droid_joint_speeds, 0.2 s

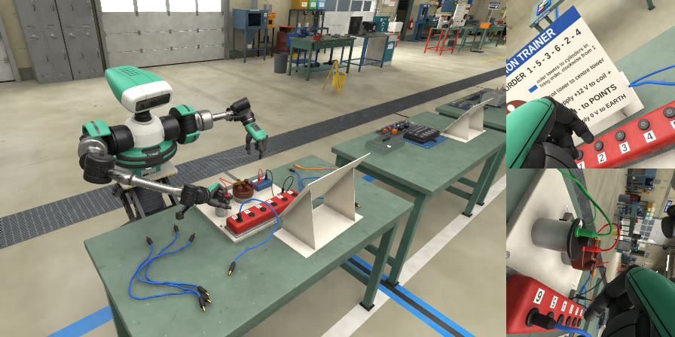R joints 108 17 -110 65 -12 59 26, 566 107 172, 37 72 -59, -89 45 -2, 8, tips 15 31 124, 15 63 125, 7 45 64, -10 42 58, -22 41 53. L joints 119 83 -82 121 80 -86 46, 464 326 292, 0 -1 -100, -99 -14 0, 34, tips 15 -10 124, 15 -76 125, 6 -44 74, -10 -41 66, -21 -39 60. Torso joints 212. Base. Camera 1425 -496 917, -67 57 -48, 63 77 4

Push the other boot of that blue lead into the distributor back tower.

[0.13, 0.69, 0.13, 0.86, 0.21, -0.89, 0.21, 0.85, 0.000, 0.000, 0.000, -0.001, -0.005, 0.003, 0.000, -0.005, 0.017, 0.001, -0.005, 0.022, 0.000, -0.009, 0.001, -0.08, -0.17, -0.04, -0.05, -0.06, 0.04, 0.30, 0.77, 0.000, -0.024, 0.001, 0.000, 0.009, 0.000, 0.000, 0.000, 0.000, 0.000, 0.000, 0.000, 0.000, 0.000, 0.000, -0.001, 0.000, 0.000, 0.00]
